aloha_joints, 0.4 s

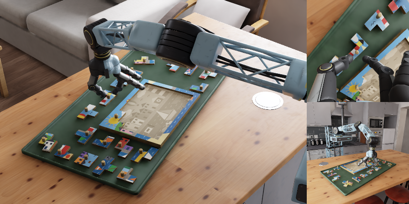R joints -7 79 -49 50 46 63 112, 957 -208 57, 3 -15 -99, -77 -63 7, 26, tips 0 -26 176, 30 125 157, 0 23 178, -30 125 157. Torso joints 725. Base. Camera 72 1161 1160, 37 -73 -58, -90 -44 -3
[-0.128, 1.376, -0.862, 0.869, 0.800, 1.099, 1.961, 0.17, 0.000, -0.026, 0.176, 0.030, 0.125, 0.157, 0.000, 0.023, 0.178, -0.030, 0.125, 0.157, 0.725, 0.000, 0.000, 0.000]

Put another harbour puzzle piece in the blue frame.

[-0.090, 1.420, -0.855, 0.790, 0.798, 1.109, 1.982, 0.08, 0.000, -0.018, 0.176, 0.030, 0.125, 0.157, 0.000, 0.016, 0.178, -0.030, 0.125, 0.157, 0.725, 0.000, 0.000, 0.000]
